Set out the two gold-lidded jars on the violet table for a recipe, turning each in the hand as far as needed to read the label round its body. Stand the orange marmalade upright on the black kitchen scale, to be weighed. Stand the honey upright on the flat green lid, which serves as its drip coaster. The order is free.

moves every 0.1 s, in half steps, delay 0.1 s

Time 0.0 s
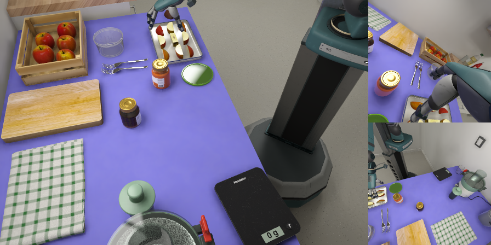C552 R480654478500600500402500518096t515488623i521606624m504606625e578549463

hold
R501504496498504501500
R504508491493510504500
R508514484487514509500
R510518478485518511500
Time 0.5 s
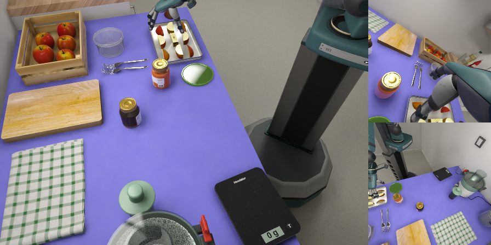C552 R480655476498600497403498523096t515488623i521606624m504606625e578549463

R511522474481522512500
R512524470478524513500
R512526470478524515500
R512526470478522515500
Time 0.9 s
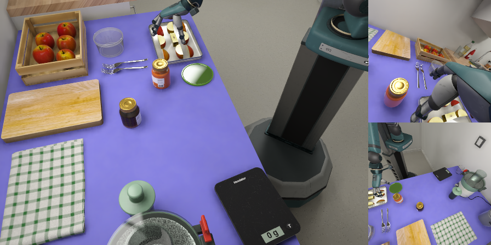C552 R482661469484597481409493541096t515488623i521606624m504606625e578549461

R512526470476522513500
R511524472476520513500
R510522476479518511500
R509518480483514510500
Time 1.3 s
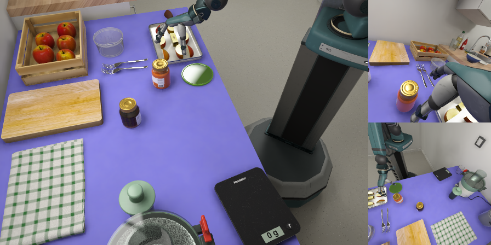C552 R484666463471591469417493556096t515488623i521606624m504606625e576550460

R508514484486510507500
R505510487488508505500
R502506490
hold
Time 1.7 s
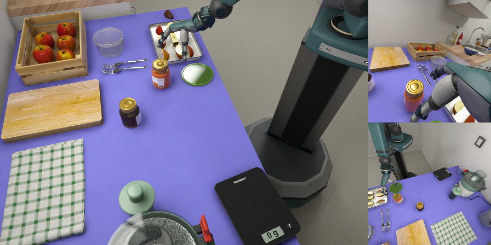C552 R485668460466586463421495561096t515488623i521606624m504606625e575552459

R500500500500500500500
hold
R500500500
R490510498
R478524497
R467542494500498500500
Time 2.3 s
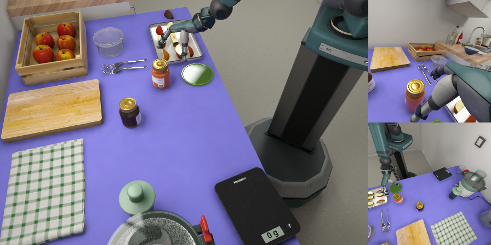C552 R484669459465586463421495561096t515488623i521606624m504606625e574553459

R462554488
R465554485500496500500
R473550483t500501500i500499500m500499500
R484540483500498502500t500504501i500498501
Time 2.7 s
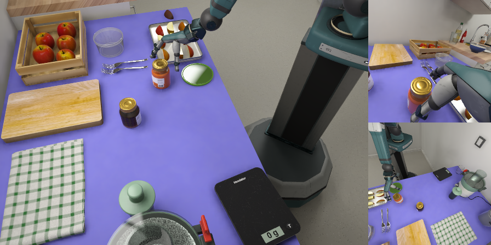C552 R476681456467587462420495559096t515488623i521606624m504606625e564565458

R489528487500498502500t500514504i500491503m500495501
R494516492t500502501i500497501m500496500
Ri500499500
hold
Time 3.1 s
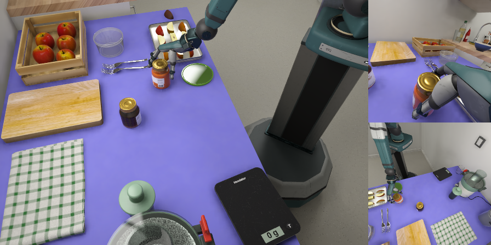C552 R474687454467586462419495558091t515495625i521600626m504602626e561569457

Rt500505500i500495500m500494500
Rt500511500i500488500m500488500
Rt500511500i500488500m500488500
Rt500509500i500490500m500488500
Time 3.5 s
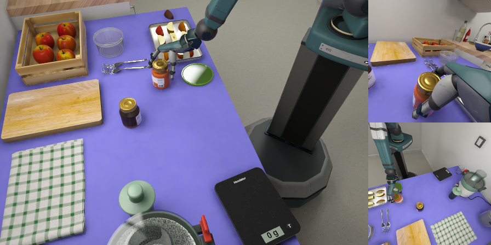C552 R474686454467586462419495558083t515498625i521595626m504596625e561568457

Rt500509500i500502500m500495500
Rt500504500m500501500
Rt500498500i500501500m500500499
Rt500511500i500490500m500494499
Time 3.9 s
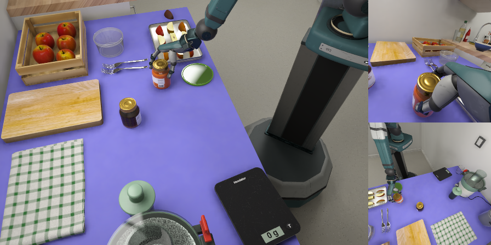C552 R474686454467586462419495558067t515507625i521589626m504589625e561568457

Rt501525497i499481499m500489499
Rt502534494i499477498m500487498
R502496500
R502484499t502534493i499477497m501486498
R503470495500498500500
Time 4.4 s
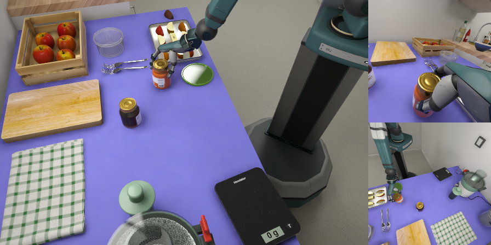C552 R474686454467586462419495558063t515509625i521587626m503587625e562568457

R504454491
R507446489500498500500i499478498
R506452491
R503464495
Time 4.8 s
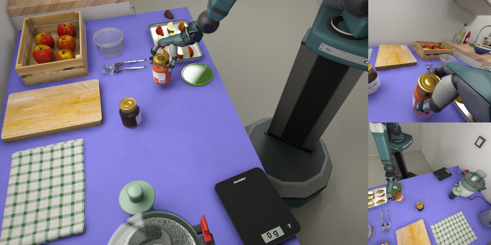C552 R475677452467586461418494557063t515509625i521586625m504587625e565562456

R503482497
hold
hold
R501496496500498500500
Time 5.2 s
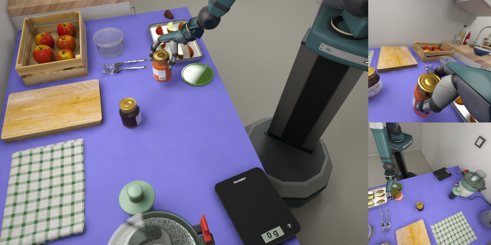C552 R475674452467586461418495557063t515509625i521586626m504587625e568559456

R511496480500496500500
R524496461500492500500
R536496441500488500500
R544496424500486500500
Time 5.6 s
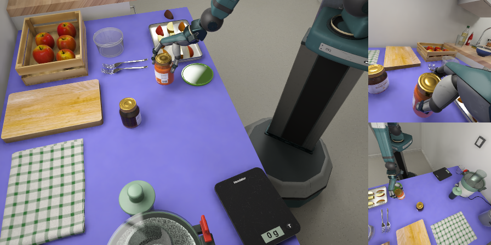C552 R480674444470586460415495553063t515509625i521586626m504587625e569557453

R551496414500484500500
R554498408500482500500
R553496404500480500500
R554496402500480500500
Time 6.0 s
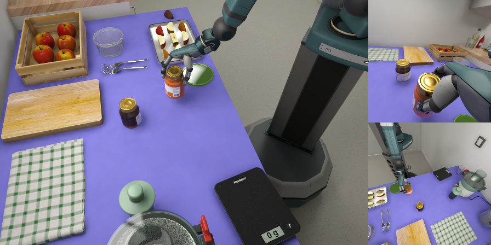C552 R489674427474586457410494543063t515509625i521586626m504587625e572555447

R555496403500478500500
R555496403500478500500
R554496402499478498500
R554496402499478498500
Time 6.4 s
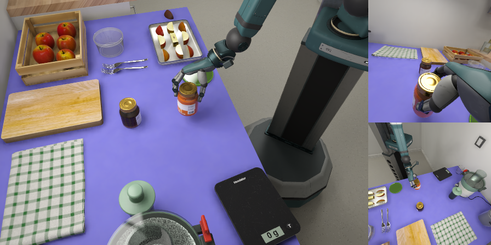C552 R502674404483586453403494526063t515509625i521586626m504587625e577552435

R556496401498478500500
R556496401500476500500
R555496403500476500500
R555494403498478500500
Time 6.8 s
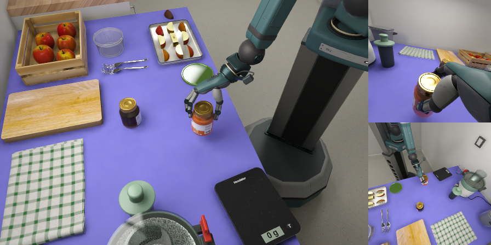C552 R514674383491587451401494509063t515509625i521586626m504587625e581552426

R555494403498478500500
R555496403500478500500
R555496403500478500500t504534494m501486498
R555496403500478500500
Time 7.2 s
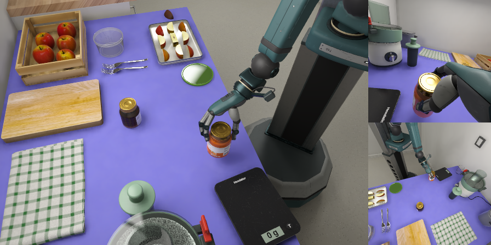C552 R524674364499586450400495494063t515509625i521586626m504587625e585552419

R555496403500478500500
R555496405500478500500
R551496412498480500500
R547496421498484500500
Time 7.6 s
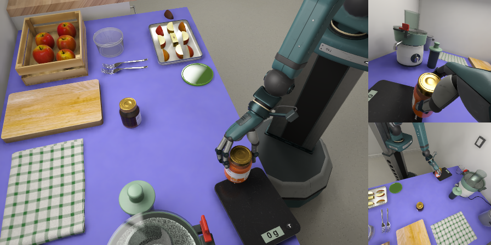C552 R537673341507587450403495476063t516509625i521586626m504586625e590554408

R540506432498486500500
R533518444500488500500
R521528464500492500500
R513532483
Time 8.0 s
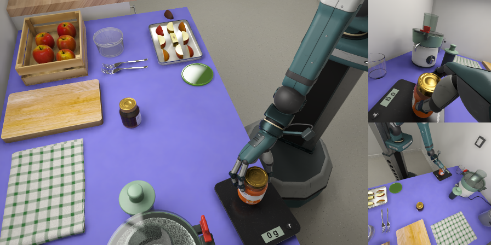C552 R544677330512587451405495468063t516509625i521586626m504586625e592558403

R506528493
R502518499
R501508502
R501502502500500500500
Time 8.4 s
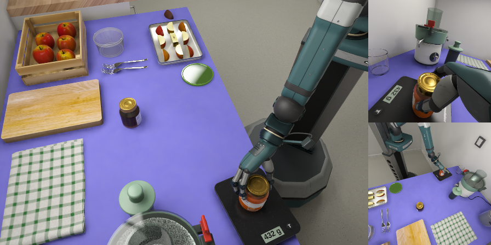C552 R545682328512586451406494467063t516509625i522586626m504586625e591563399

hold
hold
Rt500518498i499489499m501493499
Rt499500500i500499500m500499500
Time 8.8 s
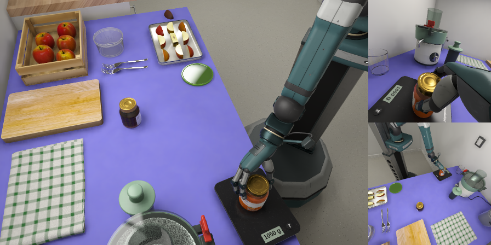C552 R545682328512586451406494467063t516509625i522586626m504586625e591563399

Rt500498500i500502500m500502500
Rt500496500i500504500m500504500
Rt500489499i500511500m500511500
Rt500480498i499519498m500519500
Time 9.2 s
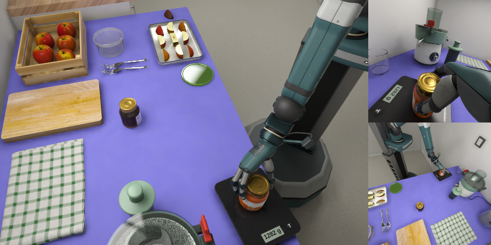C552 R545682328512586451406495467070t516505625i522589626m504589625e591563399

Rt500483498i499515498m500516500
R500496500t499491499m500509500
R499476506i500501500
R497454514500502500500
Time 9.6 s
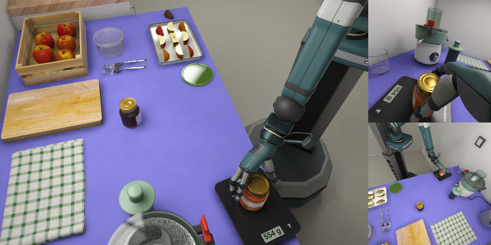C552 R545681328512586451406495467096t516487623i521606624m504606625e591562399

R492432525500504500500
R483424535500506500500
R460440552500512500500
R440464565500518500500
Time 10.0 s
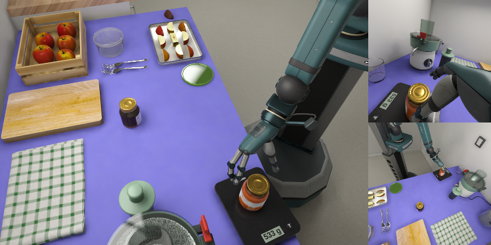C552 R540666336509586450404494473096t515488623i521606624m504606625e595551410

R426488572500520500500
R421500575500522500500
R419506576498522500500
R419506576498522500500
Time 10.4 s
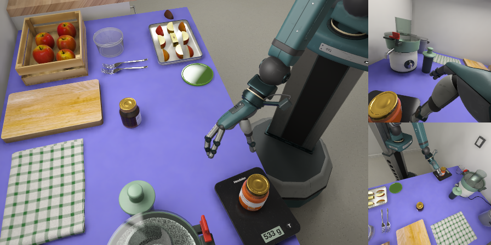C552 R526665350502586449401495487096t515488623i521606624m504606625e591549415

R419508576500522500500
R419508576500520500500
R419508576500520500500
R419506576500520502500
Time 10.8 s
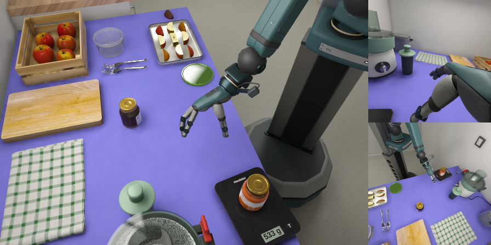C552 R509666366494586449400495503096t515488623i521606624m504606625e584552421

R418506578500520502500
R420508579500520500500
R420506579500520500500
R418506578500518502500
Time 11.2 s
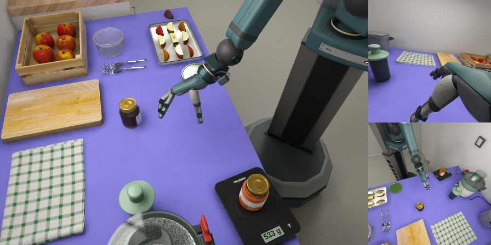C552 R491668383487585449402495517096t515488623i521606624m504606625e576555427

R419506576500518502500
R421506577500518500500
R423506576500516500500
R429506569500516502500
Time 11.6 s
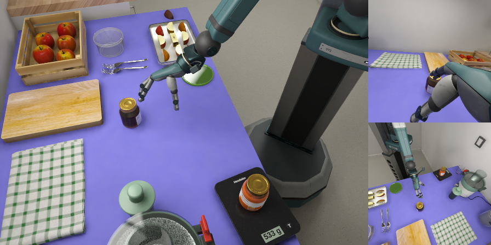C552 R474669399480585451405495530096t515488623i521606624m504606625e569561434

R439506561500512502500
R450504551500510502500
R461502540500508502500
R472502528500506500500
